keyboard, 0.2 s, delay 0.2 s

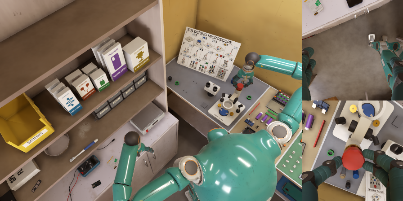R 465 1129 817, -1 100 0, -97 -1 24, 33, tips 0 -26 145, 12 24 147, -12 24 146. L -168 1146 387, 0 100 0, 94 0 33, 126, tips 0 75 145, 12 -74 147, -12 -74 147. Base. Camera 1350, -8 84 54, 100 9 0

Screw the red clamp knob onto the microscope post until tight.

R> q5 z8 thumb 0 -4 1 index 0 3 0 middle 0 4 0
